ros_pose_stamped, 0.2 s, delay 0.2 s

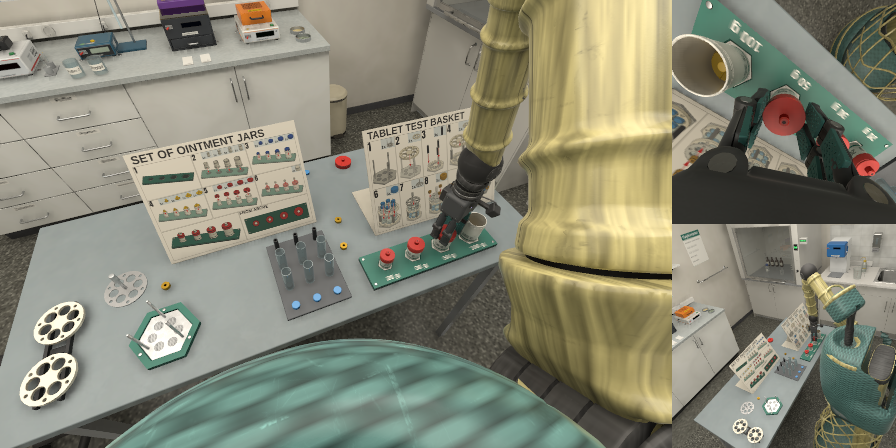R 485 -472 959, 0 1 -100, -36 93 1, 48. Base. Head -20 51. Camera 121 -26 1602, 59 -21 -78, -34 -94 0
pose: {position: {x: 0.4848, y: -0.4721, z: 0.9593}, orientation: {x: -0.182, y: 0.983, z: 0.005, w: 0.000}}
gripper: {position: 0.0484}
base: {forward: 0.0000, left: 0.0000, turn_left: 0.000}
head: {pan: -0.343, tilt: 0.895}

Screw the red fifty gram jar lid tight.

pose: {position: {x: 0.4843, y: -0.4734, z: 0.9574}, orientation: {x: 0.058, y: 0.998, z: -0.001, w: -0.002}}
gripper: {position: 0.0388}
base: {forward: 0.0000, left: 0.0001, turn_left: 0.000}
